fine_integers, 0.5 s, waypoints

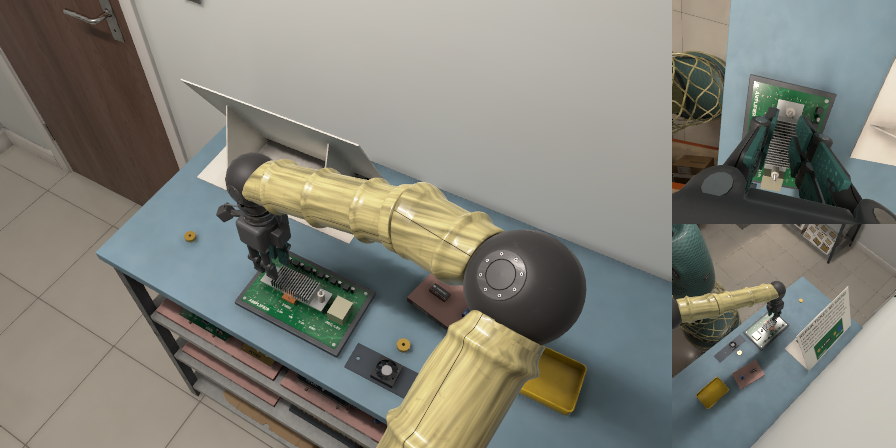R 682 -30 106, 0 -1 -100, 93 -37 0, 26. Base. Camera 129 -306 997, 59 15 -79, 22 -98 -3
68183,-3050,10564,25908,17635,-172,2559,0,0,0

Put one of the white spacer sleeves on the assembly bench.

69680,-372,9914,25257,18605,-74,2559,-6,0,-3
